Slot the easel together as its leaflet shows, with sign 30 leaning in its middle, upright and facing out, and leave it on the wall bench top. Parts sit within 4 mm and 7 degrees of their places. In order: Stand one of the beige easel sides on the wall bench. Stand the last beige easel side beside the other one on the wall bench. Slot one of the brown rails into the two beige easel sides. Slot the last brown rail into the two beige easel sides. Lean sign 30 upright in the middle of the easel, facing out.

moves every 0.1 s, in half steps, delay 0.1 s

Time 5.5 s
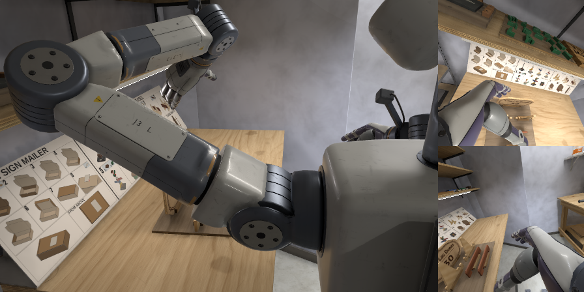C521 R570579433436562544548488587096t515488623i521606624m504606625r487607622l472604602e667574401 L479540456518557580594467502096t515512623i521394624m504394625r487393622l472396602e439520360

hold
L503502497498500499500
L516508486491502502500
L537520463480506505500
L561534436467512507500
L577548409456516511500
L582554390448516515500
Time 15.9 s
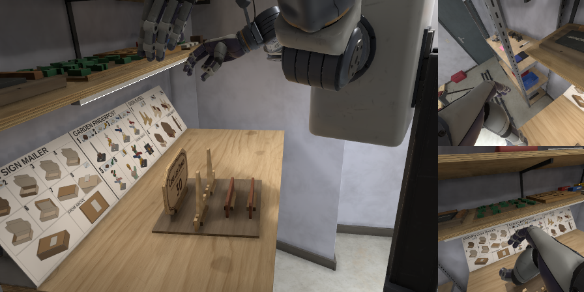C521 R482533465437568462437484576053t515513624i524581625m506581625r490540566l478539560e551526540 L474509395479595521538488592096t515512623i521394624m504394625r487393622l472396602e508452329

R460592510550490470500e472552465
R462606510555488465500e473560461
R468618510561484461500e473566455
R477626508564480457500e475568449
R484628506565476454500e478570446
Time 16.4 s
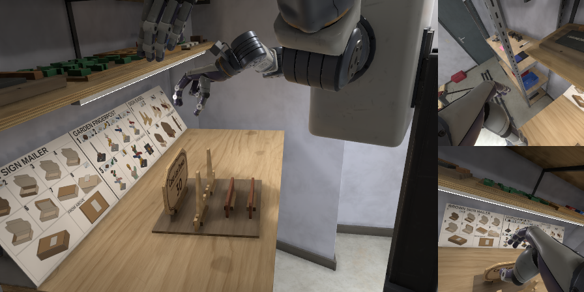C521 R474559469462592494424472559054t515513624i524582625m506581625r490540566l478539560e545538532 L474510395479595521538488592096t515512623i521394624m504394625r487393622l472396602e508452329

R493624502565474454500e481568443
R502616501561474453500e485564442
R509606496557474453500e488558445
R513592497550476456500e494552448
R516576494542478462500e496544455
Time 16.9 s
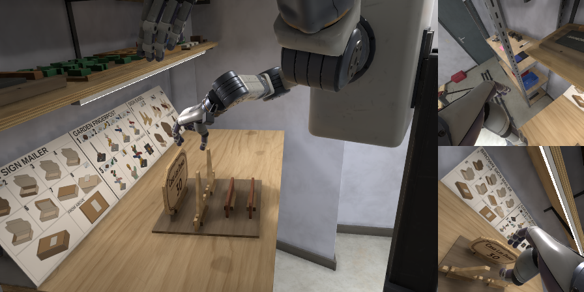C521 R475586471496593537406484529054t515513624i524582625m506581625r490540566l478539560e541554520 L474510395479595521538488592096t515512623i521394624m504394625r487393622l472396602e508452329

R516560496534480468500e499536465
R512542495525484476500e499526473
R507526498514490485500e500516484
R502510499506496493500
hold
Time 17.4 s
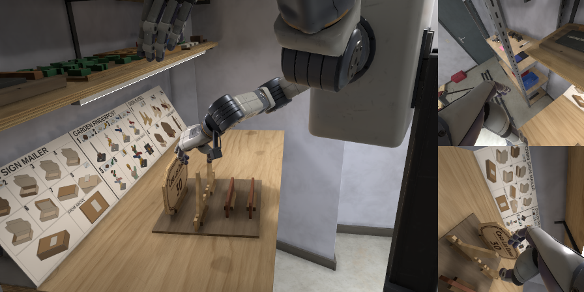C521 R478597471508582556401500515054t515513624i524582625m506581625r490540566l478539560e540561512 L474510395479595521538488592096t515512623i521394624m504394625r487393622l472396602e508452329

hold
hold
R498512501t500506500i500495500m500496500
R493528504
R490552507t500506500i500495500m500496500
R490566514t500504500i500495500m500496500
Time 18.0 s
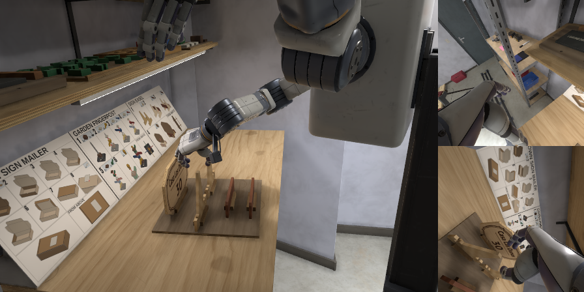C521 R477601471509582557401500515045t515517624i524577625m506578625r490540566l478539560e540562511 L474510395479595521538488592096t515512623i521394624m504394625r487393622l472396602e508453328

R493572517t500504500i500495500m500496500
R499568518i500495500m500496500
R502554515t500504500i500495500m500496500
R503538511t500504500i500495500m500496500e511506505
R500522506t500504500i500495500m500496500
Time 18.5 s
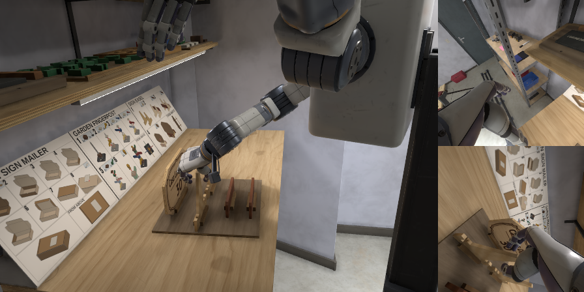C521 R476615475509582557401500515032t515523624i524569625m506572625r490540566l478539560e545567511 L474510395479595521538488592096t515512623i521394624m504394625r487393622l472396602e508453328

R499512504t500504500i500495500m500496500
Rt499504500i500495500m500496500
R500502500t499504500i500495500m500496500
Rt500504500i500495500m500496500
Rt500504500i500495500m500496500
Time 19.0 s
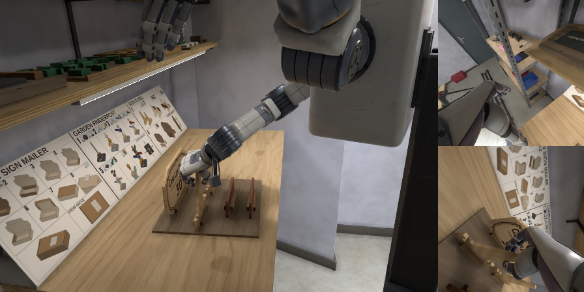C521 R476618475509582557401500515019t515529624i524562625m506566625r490540566l478539560e545568511 L474510395479595521538488592096t515512623i521394624m504394625r487393622l472396602e508452328

Rt500504500i500495500m500496500
Rt500505500i500495500m500496500
Rt500505500i500495500m500496500
Rt500505500i500494500m500496500
Rt500500499i500499499m500496500
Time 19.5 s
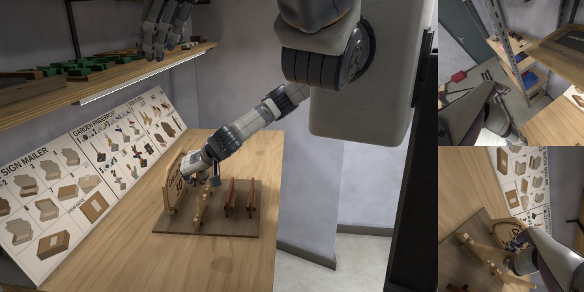C521 R476618475509582557401500515008t515534625i524556626m506559625r490540566l478539560e545568511 L474510395479595521538488592096t515512623i521394624m504394625r487393622l472396602e508452329

Rt500499499m500496500
Rm500496500
Rm500496500
R500494500m501500500
R500486500t500506499i499498500m500499499l501500499
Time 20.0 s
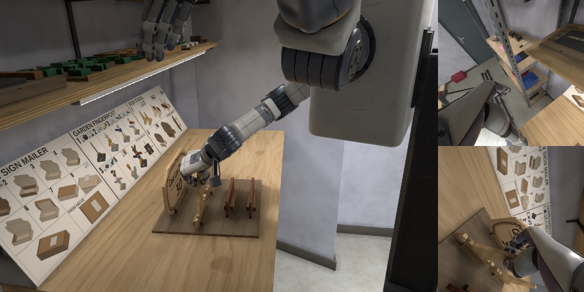C521 R476618475509582557401500515007t515532624i524555625m506554626r490540566l478539560e545568511 L474510395479595521538488592096t515512623i521394624m504394625r487393622l472396602e508452328

R500474500t501511497i499496499m500497498r500500497l501500497
R500462500t501512496i499495498m499495497
R500456500t501510497r500500497l501500497
R500460500t501510497i499494498m500494498r500500497l501500497
R500474500
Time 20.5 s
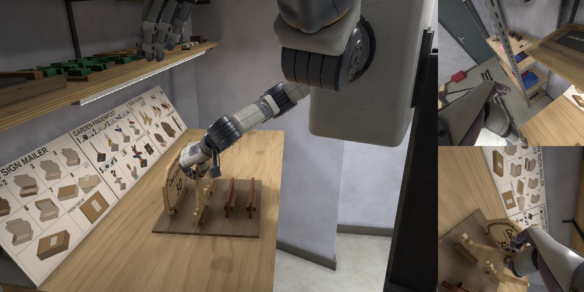C521 R476611475509582557401500515004t515535624i524555625m506554625r490540563l479539556e544566512 L474510395479595521538488592096t515512623i521394624m504394625r487393622l472396602e508452328

Rr500500497l500500498
Rm499495497r500501497l500500498
hold
Rr500501498l500501498
R500498500
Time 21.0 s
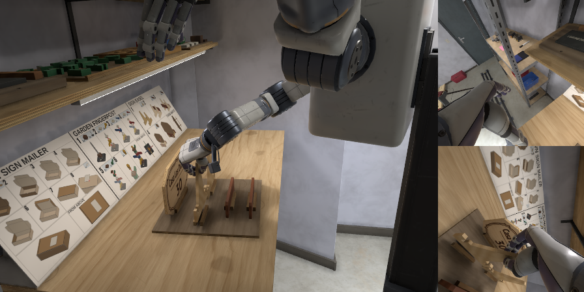C521 R476608475509582557401500515004t515535624i524554625m506554625r490541559l479539553e544565513 L474510395479595521538488592096t515512623i521394624m504394625r487393622l472396602e508452328

R500484500
R500464500r500501498l500501499
R500438500e485474510
R502416501500498500500e481464516
R505396512500496500500r499502499l500501499e484454527
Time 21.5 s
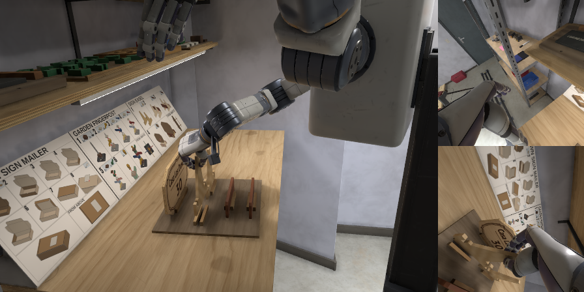C521 R476601475509582557401500515004t515535624i524554625m506554625r490542556l478541551e543563514 L474510395479595521538488592096t515512623i521394624m504394625r487393622l472396602e508452328

R509392527500490500500e497452541
R516398554500480500500e523448569
R526414578500472500500e553450594
R533432598500464500500
R536448610500460500500
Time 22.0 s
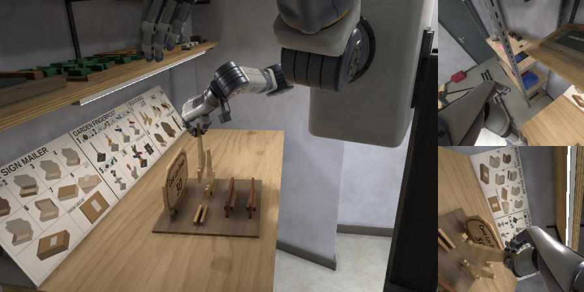C521 R479578486500582557400500501004t515535624i524554625m506554625r490543555l478542550e545552526 L473510395479595522538488592096t515512623i521394624m504394625r487393622l472396602e508452328

R539458615499458502500
R539464615499458502500
R539472615499458502500e659448579
R536484616500458500500e660446561
R536498616500458500500e658446544
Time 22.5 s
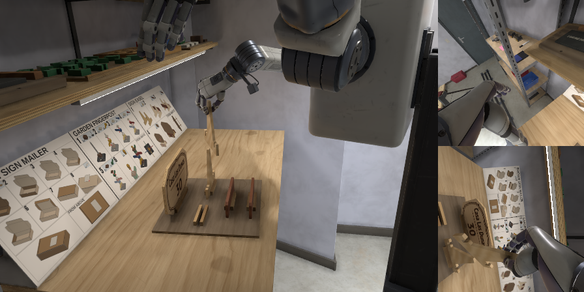C521 R487570509482582555405499470004t515535624i524554625m506554625r490543555l478542550e576541549 L474510395479595522538488592096t515512623i521394624m504394625r487393622l472396602e508453328

R536510616500456500500e647456524
R536526616499456502500e632458512
R534536615498458501500e610468501
R532546609498462501500e580474497
R529550604499464502500
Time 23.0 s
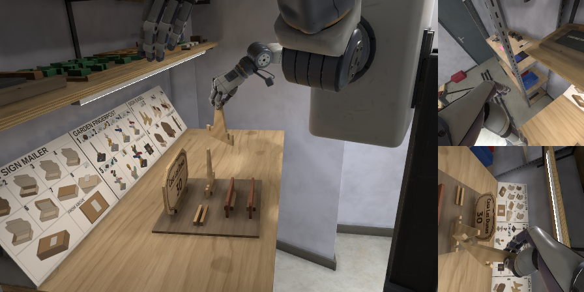C521 R496574538463582544422499437004t515535624i524554625m506554625r490543555l478542550e608531555 L474509395479595522538488592096t515512623i521394624m504394625r487393622l472396602e508453328

R528554595499464502500
R527556597501464502500
R527564590499466502500
R526578586499468502500
R521594568499472502500
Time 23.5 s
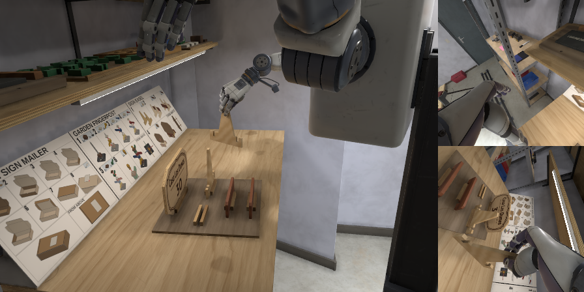C521 R502587561452582532442497418004t515535624i524554625m506554625r490543555l478542550e616531553 L474510395479595521538488592096t515512623i521394624m504394625r487393622l472396602e508453328

R514604547502480501500
R508604525502488501500
R503592511e475540491
R501574502
R500556500
